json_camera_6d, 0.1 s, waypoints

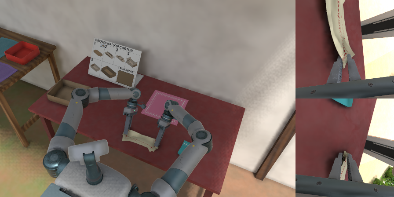R 58 286 1612, -34 92 18, -32 6 -94, 16. L -138 218 1675, -21 97 13, -32 6 -95, 16. Base. Camera 2158, 2 -71 -70
{"right": {"position": [0.058, 0.286, 1.612], "rotation": [0.884, 0.377, -0.278, -0.323, 0.061, -0.944], "gripper": 0.016}, "left": {"position": [-0.138, 0.218, 1.675], "rotation": [0.925, 0.239, -0.295, -0.318, 0.064, -0.946], "gripper": 0.016}, "base": [0.000, 0.000, 0.000]}

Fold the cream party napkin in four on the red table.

{"right": {"position": [0.058, 0.284, 1.612], "rotation": [0.885, 0.375, -0.277, -0.323, 0.065, -0.944], "gripper": 0.016}, "left": {"position": [-0.138, 0.217, 1.675], "rotation": [0.924, 0.240, -0.296, -0.321, 0.069, -0.945], "gripper": 0.016}, "base": [0.000, -0.001, 0.000]}
